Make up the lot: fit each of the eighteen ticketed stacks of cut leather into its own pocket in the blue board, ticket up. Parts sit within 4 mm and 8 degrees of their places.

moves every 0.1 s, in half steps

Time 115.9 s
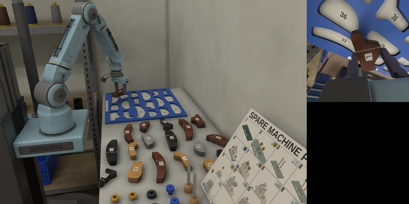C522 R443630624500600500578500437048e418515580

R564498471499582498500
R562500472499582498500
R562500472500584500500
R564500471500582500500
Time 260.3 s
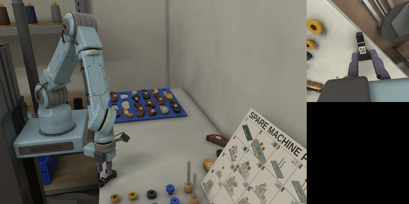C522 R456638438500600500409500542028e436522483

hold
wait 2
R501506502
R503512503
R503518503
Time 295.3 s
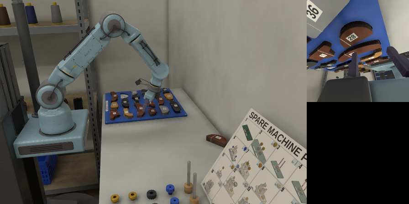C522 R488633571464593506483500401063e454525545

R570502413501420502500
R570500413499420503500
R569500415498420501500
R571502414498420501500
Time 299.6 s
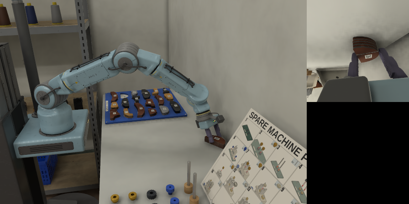C522 R557643494530590469571500570046e472554505

R500476500
R497462503
R495458509
R483458522500502500500
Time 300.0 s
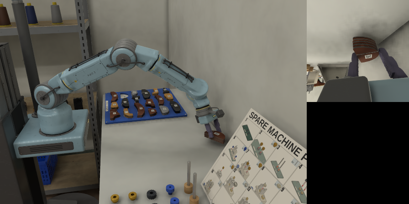C522 R556636495530590469571500570046e470549506

R472462537500504500500
R457472559500506500500
R446484574500510500500
R433492590500512500500e476450551
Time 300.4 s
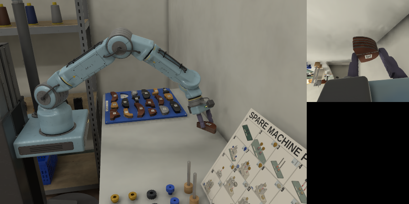C522 R547630507529590468575500567046e465539513

R426496598500512500500
R421500602501512502500
R422500604501512502500
R425500602500512500500
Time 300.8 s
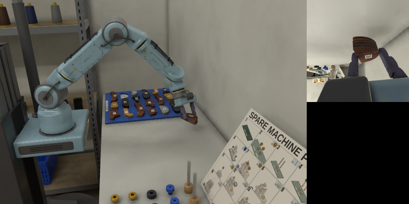C522 R531630528526590466580500560046e459529526

R425500600500512500500
R424500603500512500500
R422500604501512502500
R424500603501512502500
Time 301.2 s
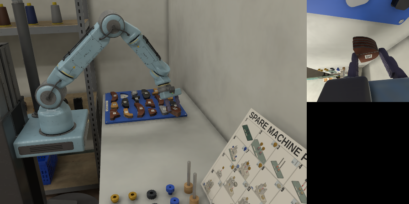C522 R514630550523590464585500552046e453524541

R425500600500512500500
R423500601500512500500e480496556
R424502603498512501500e481500553
R424502603499512503500e481502558
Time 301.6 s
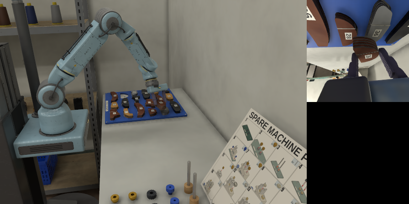C522 R497630572519590462590500544046e448522553

R422500606501512502500e480504560
R425500600500512500500
R424500603500512500500
R425500602500512500500
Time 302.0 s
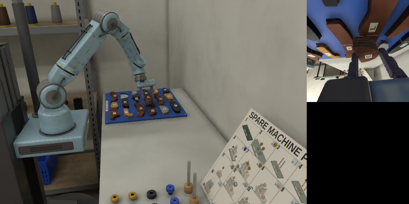C522 R480630594516590460593500536046e443524566

R423500601500512500500
R421500602500512500500
R424500603500512500500
R425500602500512500500
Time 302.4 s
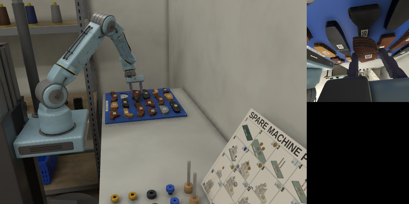C522 R463630616512590459596500527046e438528580

R425500600501512502500
R432502591501510502500
R441504578500508500500
R454506560500508500500
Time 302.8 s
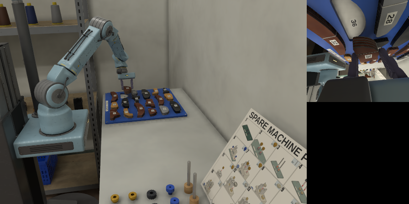C522 R448630636508590458598500520046e432534593

R466506544
R481510527500504500500
R491512515
R498516505
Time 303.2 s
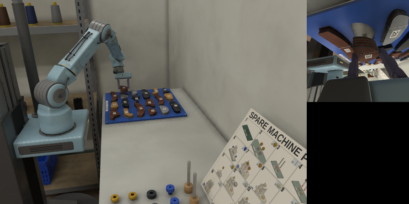C522 R443632642507590457599500517046e429538598

R499518503e510512502
R500518500
R502512499
R500506500
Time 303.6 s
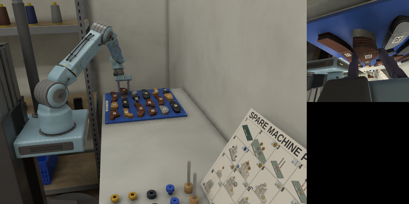C522 R442636643507590457599500517046e431541599

hold
hold
hold
R500506500
R500514500
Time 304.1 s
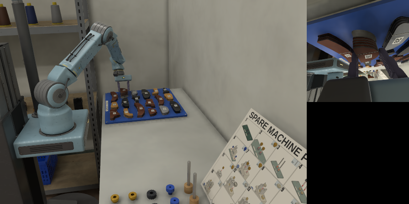C522 R442636643507590457599500517046e431541600

R500520500
R500520500
R500518500
R500512500
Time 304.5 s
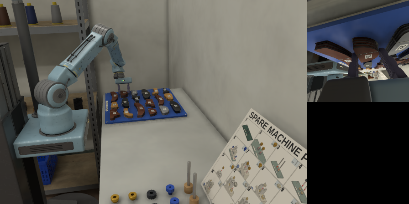C522 R442640643507590457599500517046e432544601

R500506500
R500504500
hold
hold
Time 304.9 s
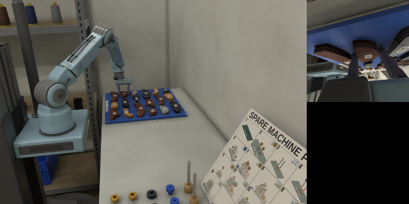C522 R442641643507590457599500517046e432544601

hold
R500502500500500500510
R500502500500500500506
hold
hold
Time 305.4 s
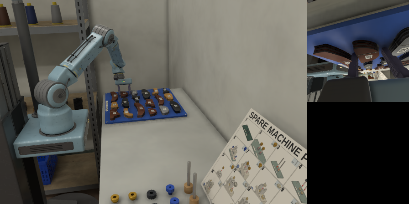C522 R442642643507590458599500517052e432544601

R500492500
R497482499
R495468498
R497454497
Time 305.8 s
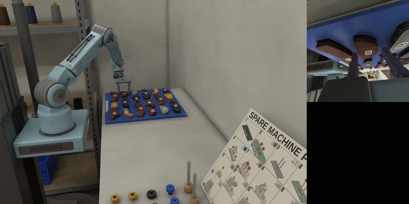C522 R442639643507590458599500517052e431542600

R494440490500500500520
R489426479
R482422466
R477426455
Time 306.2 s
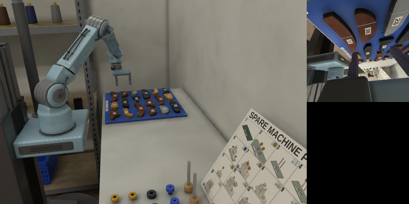C522 R440625639507590458599500517069e427531593

R476436452
R475448454
R481462465
R488476477
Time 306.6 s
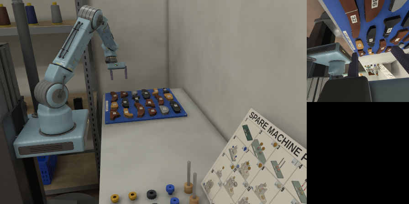C522 R435612629508590458599500517072e422520583

R493488488
R496496495
hold
hold
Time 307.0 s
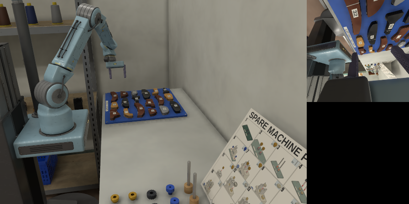C522 R434610627507590458599500517072e421518581

hold
hold
hold
hold
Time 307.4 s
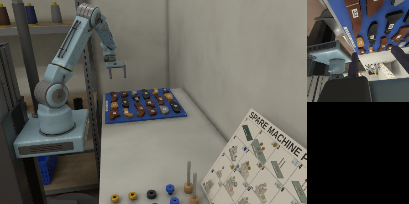C522 R434610627507590458599500517072e421518582

hold
hold
hold
hold
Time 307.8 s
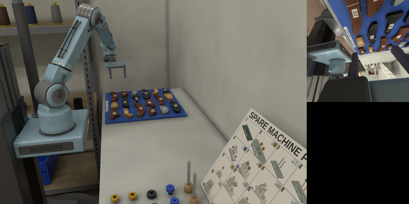C522 R434610627507590458599500517072e421518582

done
